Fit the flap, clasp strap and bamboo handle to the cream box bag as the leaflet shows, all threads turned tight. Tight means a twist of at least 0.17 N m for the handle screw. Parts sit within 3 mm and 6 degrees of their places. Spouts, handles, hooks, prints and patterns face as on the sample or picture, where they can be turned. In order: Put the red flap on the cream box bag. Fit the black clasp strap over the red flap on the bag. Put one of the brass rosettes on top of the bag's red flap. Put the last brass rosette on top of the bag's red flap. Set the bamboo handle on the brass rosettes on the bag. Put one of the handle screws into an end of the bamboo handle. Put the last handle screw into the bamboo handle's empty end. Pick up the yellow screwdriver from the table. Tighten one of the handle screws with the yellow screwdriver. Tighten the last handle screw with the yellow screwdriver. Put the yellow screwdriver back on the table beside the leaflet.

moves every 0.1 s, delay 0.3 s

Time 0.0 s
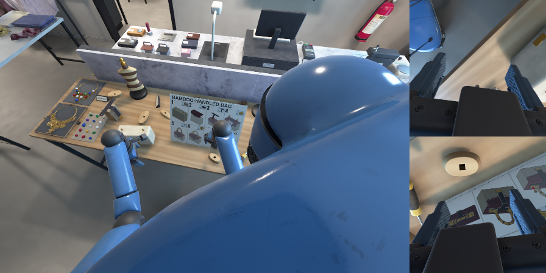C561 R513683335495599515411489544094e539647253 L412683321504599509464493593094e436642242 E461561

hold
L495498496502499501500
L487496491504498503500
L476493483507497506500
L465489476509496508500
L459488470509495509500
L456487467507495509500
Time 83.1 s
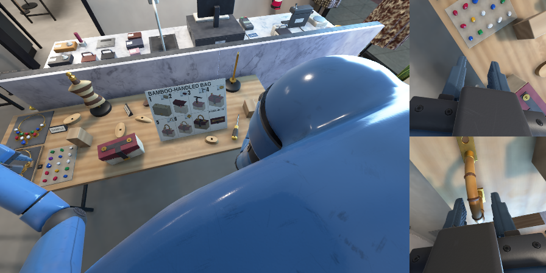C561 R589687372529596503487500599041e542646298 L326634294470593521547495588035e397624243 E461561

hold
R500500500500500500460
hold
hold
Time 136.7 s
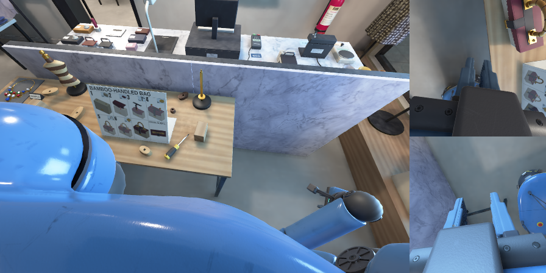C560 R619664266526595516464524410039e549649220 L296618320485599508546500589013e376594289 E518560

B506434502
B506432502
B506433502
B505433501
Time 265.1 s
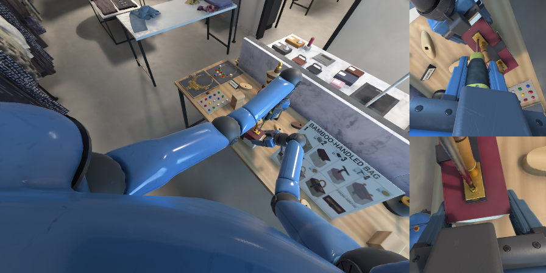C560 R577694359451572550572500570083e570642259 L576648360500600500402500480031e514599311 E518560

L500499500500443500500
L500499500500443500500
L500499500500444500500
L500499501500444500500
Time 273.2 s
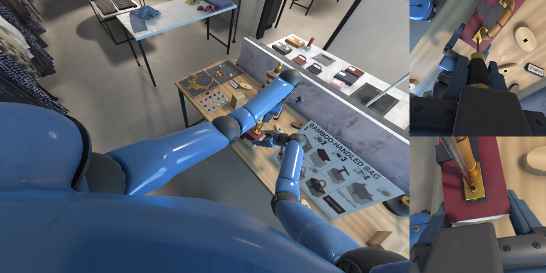C560 R577694359451572550572500570083e570642259 L576649361500600500535500594031e514599311 E518560

L500503500500539500500
L500503501499540500500
L500503501499540500500
L499502500500540499500
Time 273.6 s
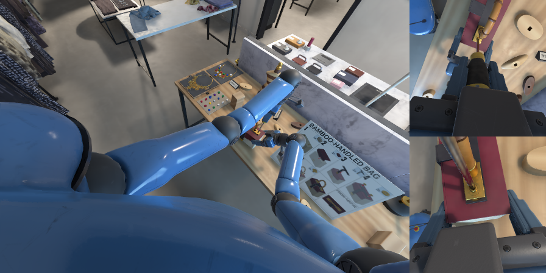C560 R577694359451572550572500570083e570642259 L576649361499600500567500574031e514599311 E518560

L499502500500540499500
L500503500500540500500
L500503500500540500500
L500502500500540500500
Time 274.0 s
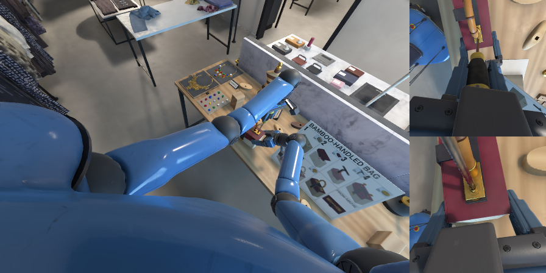C560 R577694359451572550572500570083e570642259 L576649361500600500597500524031e514599311 E518560

L500502499500540500500
L500502499500540500500
L500502501499540500500
L500502501499540500500
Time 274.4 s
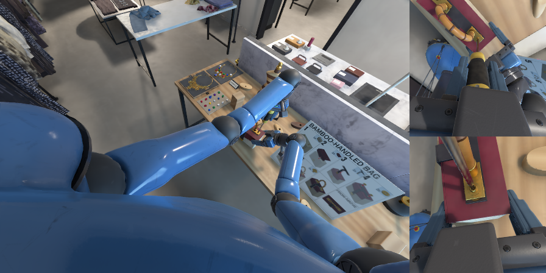C560 R577694359451572550572500570083e570642259 L576649361500600500594500466031e514599311 E518560

L500502499500540500500
L500502499500539500500
L500502499500539500500
L500502499500540500500
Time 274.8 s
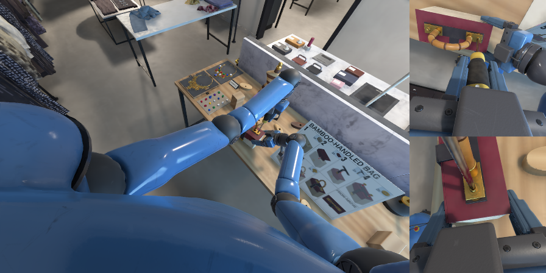C560 R577694359451572550572500570083e570642259 L576649361500600500559500419031e514598311 E518560

L500502499500540500500
L500502500499540500500
L500502500499540500500
L500502499500540500500
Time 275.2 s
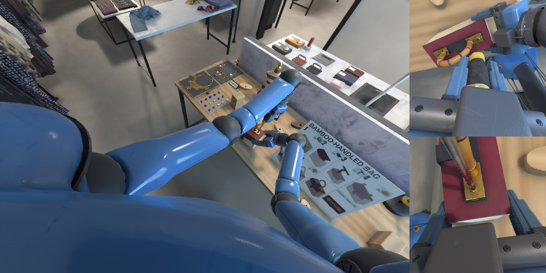C560 R577694359451572550572500570083e570642259 L576649361500600500497500400031e515599311 E518560

L498502499500540499500
L498502499500540499500
L500502500499540500500
L501502499500540501500
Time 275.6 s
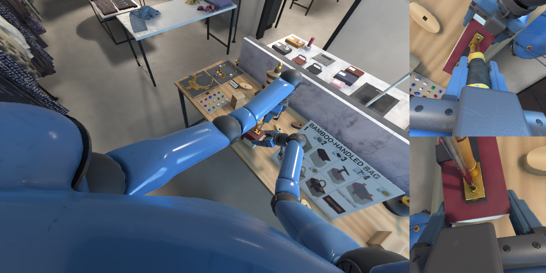C560 R577694359451572550572500570083e570642259 L576649360500600500448500415031e514599311 E518560

L499502499500540500500
L498502501499540499500
L499502500499540500500
L499502500500539500500
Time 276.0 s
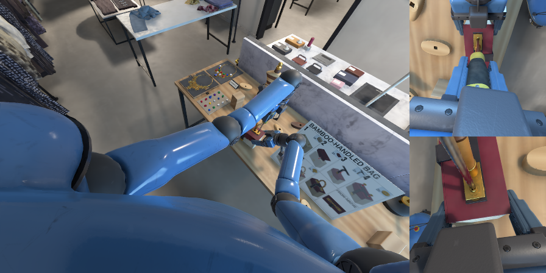C560 R577694359451572550572500570083e570642259 L576649360499600501409500458031e514599310 E518560

L500502499500539500500
L499502499500537500500
L500502499500524500500
hold
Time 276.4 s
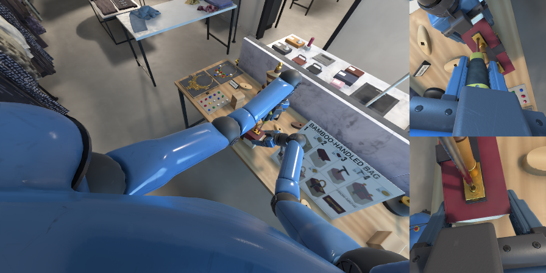C560 R577694359451572550572500570083e570642259 L576649360500600500401500516031e514599311 E518560

L500502500
hold
L499501500
L499498500
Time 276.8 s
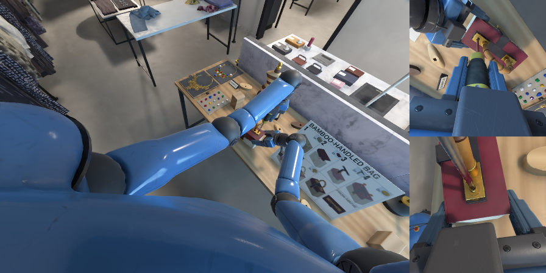C560 R577694359451572550572500570083e570642259 L576649360499600501407499536031e514599310 E518560

L500495501499496500500
L500494501499476500500
L500496500500455500500
L500499500500445500500
L500499500500444500500
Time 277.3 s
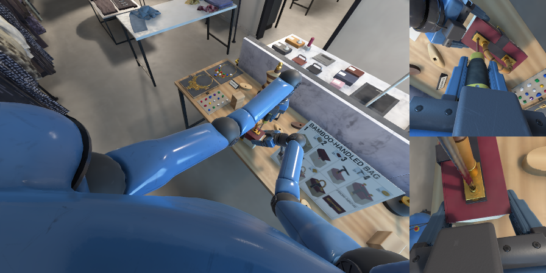C560 R577694359451572550572500570083e570642259 L576648360500600500404500529031e514599311 E518560

L500499499501444500500
L500500499501444500500
L500500501500443500500
L500499501500443500500
